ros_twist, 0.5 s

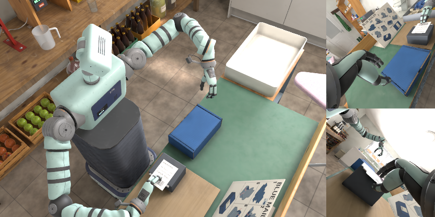R 500 -152 95, 0 71 -71, 0 71 71, 29, tips 12 19 104, 18 60 106, 4 60 105. L 465 278 212, -11 -24 -97, -91 42 0, 40, tips 13 -13 105, 18 -65 105, 3 -65 105. Base. Camera 807 -410 1175, -38 43 -82, 80 59 -6

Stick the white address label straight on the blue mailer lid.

right_twist: {linear: {x: 0.000, y: 0.000, z: 0.000}, angular: {x: 0.00, y: 0.00, z: 0.00}}
right_gripper: {position: 0.009}
right_thumb: {thumb_x: 0.000, thumb_y: 0.015, thumb_z: 0.000}
right_index: {index_x: 0.000, index_y: -0.022, index_z: 0.000}
right_middle: {middle_x: 0.000, middle_y: -0.017, middle_z: 0.000}
left_twist: {linear: {x: 0.000, y: 0.000, z: 0.000}, angular: {x: 0.00, y: 0.00, z: 0.00}}
left_gripper: {position: 0.040}
left_thumb: {thumb_x: 0.000, thumb_y: 0.000, thumb_z: 0.000}
left_index: {index_x: 0.000, index_y: 0.000, index_z: 0.000}
left_middle: {middle_x: 0.000, middle_y: 0.000, middle_z: 0.000}
cmd_vel: {linear: {x: 0.000, y: 0.000}, angular: {z: 0.000}}
